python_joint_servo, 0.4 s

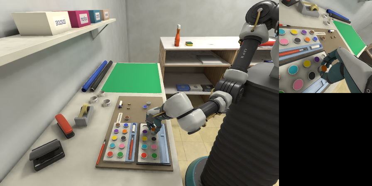R joints 28 -6 69 -43 -99 91, 498 -289 901, 0 0 -100, -8 -100 0, 16, tips 15 30 124, 24 61 125, 6 61 125, -10 42 56, -22 41 51. Torso joints 441. Base. Camera 820 43 1374, -50 -69 -52, -80 60 -1
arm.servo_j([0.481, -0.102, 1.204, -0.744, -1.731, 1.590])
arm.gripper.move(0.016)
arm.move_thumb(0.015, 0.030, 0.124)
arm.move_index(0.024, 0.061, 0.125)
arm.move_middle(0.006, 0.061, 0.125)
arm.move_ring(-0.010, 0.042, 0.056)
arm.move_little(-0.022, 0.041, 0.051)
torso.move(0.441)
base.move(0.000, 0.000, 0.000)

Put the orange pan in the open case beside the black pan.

arm.servo_j([0.482, -0.103, 1.191, -0.739, -1.727, 1.608])
arm.gripper.move(0.002)
arm.move_thumb(0.016, 0.044, 0.120)
arm.move_index(0.023, 0.052, 0.123)
arm.move_middle(0.005, 0.054, 0.122)
arm.move_little(-0.021, 0.040, 0.052)
